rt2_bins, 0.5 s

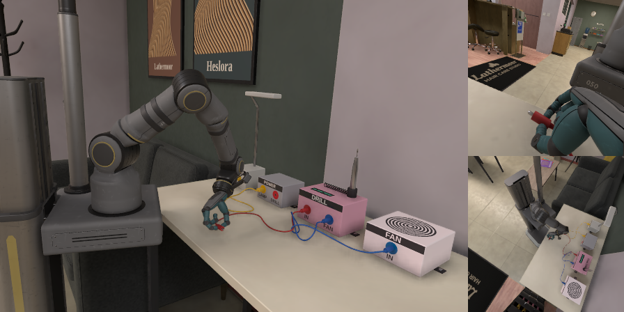R 334 -72 37, 16 -51 -85, -96 -29 0, 3, tips 15 27 90, 15 49 91, 5 37 55. Base. Camera 126 -905 460, 27 93 -23, 96 -27 4

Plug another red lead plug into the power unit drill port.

0 138 139 149 145 123 180 255 128 128 128 128 128 128 128 128 128 128 128 128
